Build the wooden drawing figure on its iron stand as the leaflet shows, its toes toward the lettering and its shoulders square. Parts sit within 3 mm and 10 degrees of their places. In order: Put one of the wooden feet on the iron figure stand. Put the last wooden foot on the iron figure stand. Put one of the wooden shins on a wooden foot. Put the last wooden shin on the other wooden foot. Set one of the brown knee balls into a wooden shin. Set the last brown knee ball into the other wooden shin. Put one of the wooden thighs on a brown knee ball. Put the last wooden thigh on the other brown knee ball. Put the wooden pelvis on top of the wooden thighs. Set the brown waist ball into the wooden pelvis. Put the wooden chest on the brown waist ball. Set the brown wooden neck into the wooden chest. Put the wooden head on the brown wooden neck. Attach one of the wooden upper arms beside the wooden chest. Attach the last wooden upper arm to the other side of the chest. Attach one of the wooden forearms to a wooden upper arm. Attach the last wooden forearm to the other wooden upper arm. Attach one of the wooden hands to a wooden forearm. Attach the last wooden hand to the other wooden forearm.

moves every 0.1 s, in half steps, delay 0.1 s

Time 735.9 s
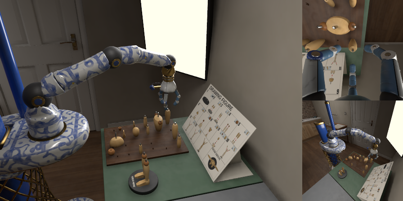C529 R521671544500600500531500595066t500459647i536521647m464520647e457586499

hold
hold
hold
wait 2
R500512500t500505500i496497500m505498500
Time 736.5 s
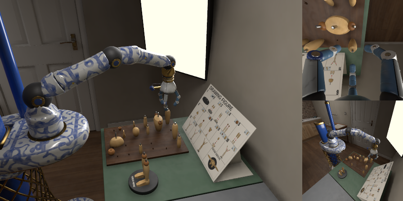C529 R521671544500600500531500595066t500459647i536521647m464520647e457585499

R500526500
R500534500t500505500i495497500m504498500
R499536499t500505500i495497500m504497500
R499538499t500505500i495497500m504497500
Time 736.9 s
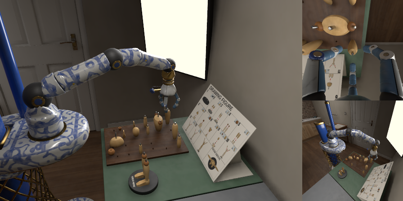C529 R521676544500600500531500595057t500463647i532518647m468519647e457588499

R500538500t500505500i495497500m504497500
R500532500t500505500i495497500m505497500
R500526500t500505500i495497500m505498500
R500514500t500505500i495497500m505498500
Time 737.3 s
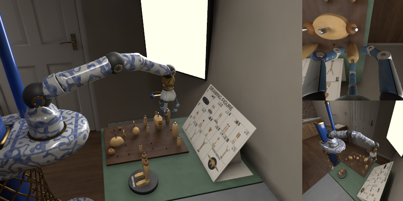C529 R521684544500600500531500595046t500469647i527515647m473516647e458592500

Rt500505500i495497500m505497500
Rt500505500i495497500m504497500
Rt500505500i495497500m504497500
Rt500505500i495497500m505497500
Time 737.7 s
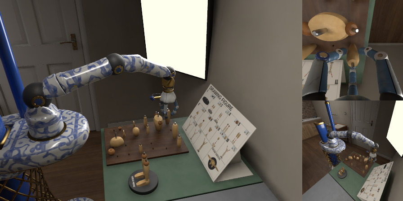C529 R521686544500600500531500595033t500475647i521512647m478513647e458594500

Rt500505500i497499500m505497500
Rt500503499i495497498m504498498
Rt500507496i490494494m509495495
Rt500509495i486492492m512493493
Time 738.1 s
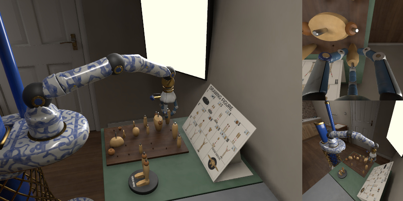C529 R521686544500600500531500595028t500478647i519511648m480512647e458593500

Rt500508496i490494494m510494495
R500496500i490495496
R500478500
R498456496i490494496
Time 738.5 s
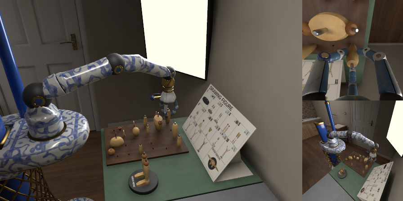C529 R521685544500600500531500595027t500478646i518510646m481511646e458593500

R498438482t500508497i489494495m510494495
R497430465
R498430446t500509497m511494495
R496432431t500510496i487493494m512493494e491432445
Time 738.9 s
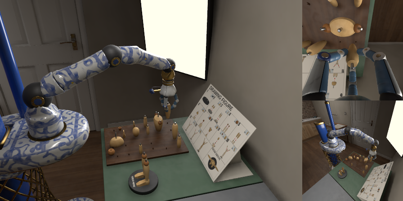C529 R520672538501600501531499595027t500479646i518510646m481511646e457583496

R492438420i486492493m513492494
R489444414
R488452413
R483456412
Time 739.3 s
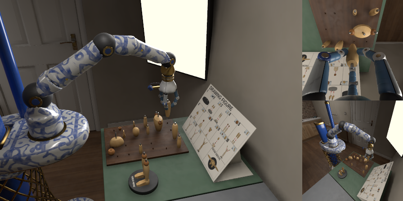C529 R519659521501600501530499595026t500479646i518510646m481511646e453567483

R480460409
R478464406
R475466406
R473468408
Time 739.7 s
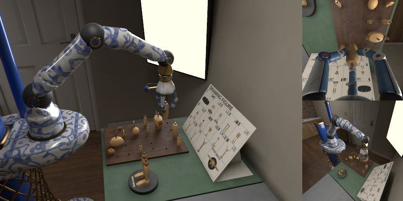C529 R515650500501600501530499595026t500479646i518510646m481511646e446555471

R472472406
R472474406499498501500
R471474408
R468474408
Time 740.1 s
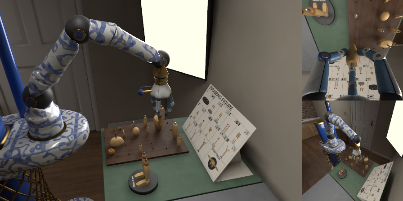C529 R508644479501600500529499596026t500479646i518510646m481511646e438547461

R468474408
R471476408
R471478408
R469480406
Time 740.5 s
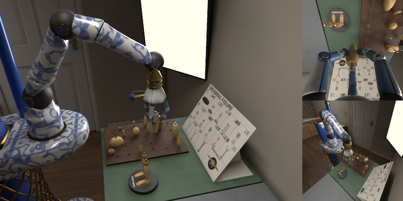C529 R502639459501600500529499596026t500479646i518510646m481511646e429541454

R469484406
R469490409
R473504423
R479516440
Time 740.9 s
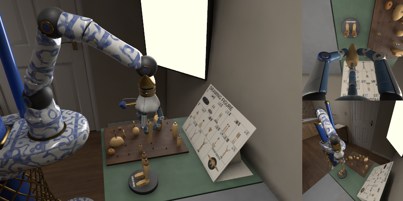C529 R495636438501600500529499596026t500479646i518510646m481511646e422538448

R487528464
R495532485
R498520496
hold
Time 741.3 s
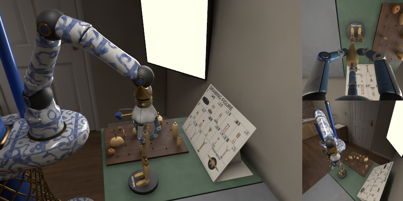C529 R493642431501600500529500596026t500479646i518510646m481511646e422539445

hold
hold
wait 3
R500502500
R501506499
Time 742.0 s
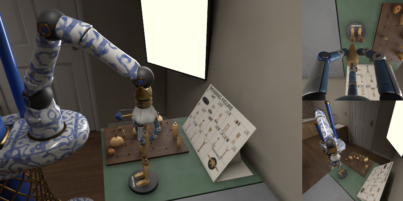C529 R493642431501600500529500596026t500479646i518510646m481511646e422539445

R501508499
R501508499
R499510499
R499510499
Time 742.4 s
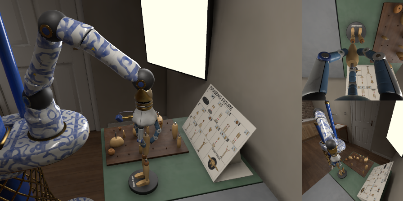C529 R493644431500600500529500596026t500479646i518510646m481511646e423540444

R500510500
R500510500
R500510500
R500510500
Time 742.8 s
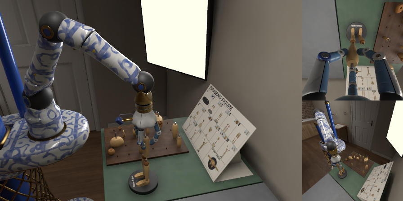C529 R493647431501600500529500596026t500479646i518510646m481511646e424540444

R500510500
R500510500
R500510500
R500510500
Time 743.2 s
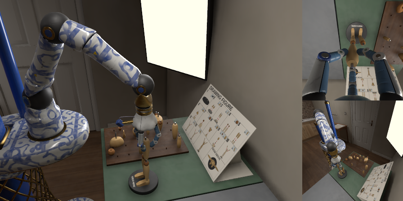C529 R493649431501600500529500596026t500479646i518510646m481511646e425541443

R500508500
R500508500
R499506501
R499506501
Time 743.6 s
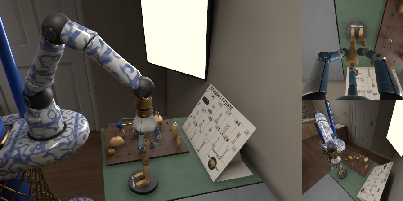C529 R493651431501600500529500596026t500479646i518510646m481511646e426542443

R500506500
R500508500
R500510500
R500508500
